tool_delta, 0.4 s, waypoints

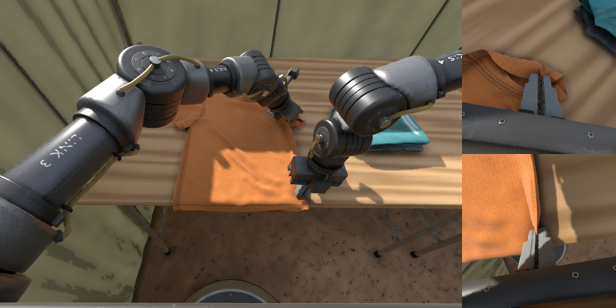R 179 497 265, -9 100 1, 100 9 -1, 2. L 203 490 545, 53 76 37, 56 0 -83, 6. Base. Head 0 52. Camera 1291, 0 79 62, 100 0 0

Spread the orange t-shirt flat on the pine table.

R500497500500500500498 L500500501500500500501 B500500500 E500499
